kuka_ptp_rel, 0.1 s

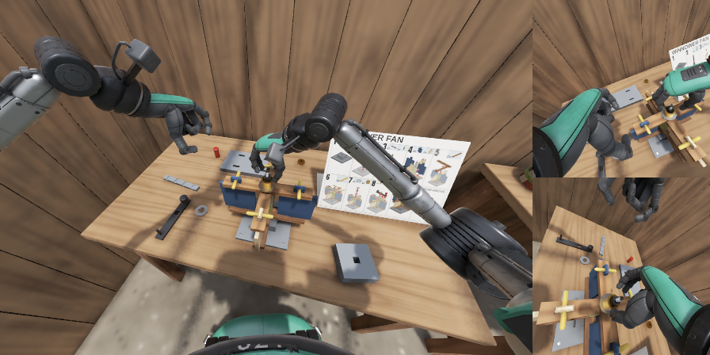R joints 50 33 -42 120 50 -85 17, 452 -29 259, 2 3 -100, 72 69 4, 40, tips 15 20 124, 24 75 125, 6 75 125, -10 42 57, -22 40 52. L joints 63 57 -41 120 76 -75 45, 471 119 347, -10 -36 -93, -96 28 0, 35, tips 15 -13 111, 15 -81 112, 6 -44 74, -10 -40 66, -21 -39 59. Torso joints 277. Base. Head -3 41. Camera 123 -5 591, 68 -4 -73, -6 -100 1

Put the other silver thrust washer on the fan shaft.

R: PTP_REL {A1 1.32, A2 -0.08, A3 0.73, A4 1.25, A5 1.19, A6 -2.67, A7 1.59}
R: GRIP(49.8)
R: SET_ring({ring_x 0.1, ring_y 0.3, ring_z -1.1})
L: PTP_REL {A1 -2.75, A2 1.37, A3 -0.42, A4 -0.47, A5 -0.94, A6 2.76, A7 -1.94}
L: GRIP(34.8)
